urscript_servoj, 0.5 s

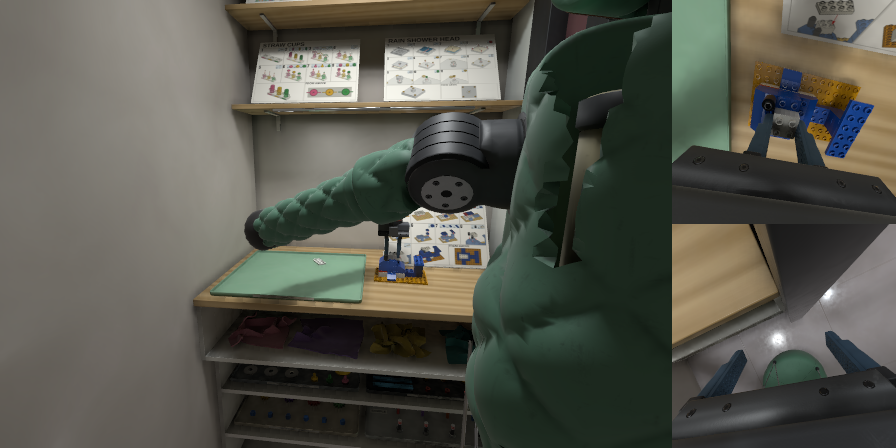R joints 60 39 -99 143 -146 98 -76, 424 -60 24, 34 0 -94, 0 -100 0, 110. L joints 41 62 -45 111 70 -97 48, 684 424 89, 0 0 -100, 16 -99 0, 30. Torso joints 758. Base. Camera -505 241 472, 92 31 -22, 32 -95 0
servoj([1.0422, 0.6734, -1.7252, 2.5042, -2.5496, 1.7157, -1.3284]) # right
rq_move(0) # right
servoj([0.7110, 1.0884, -0.7855, 1.9449, 1.2233, -1.6860, 0.8446]) # left
rq_move(184) # left
set_torso([0.758])
set_base([0.000, 0.000, 0.0000])

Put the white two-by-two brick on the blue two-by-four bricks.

servoj([1.0418, 0.6742, -1.7259, 2.5057, -2.5511, 1.7163, -1.3277]) # right
servoj([0.7085, 1.0896, -0.7853, 1.9466, 1.2244, -1.6838, 0.8452]) # left
rq_move(73) # left
set_base([0.000, 0.000, -0.0002])
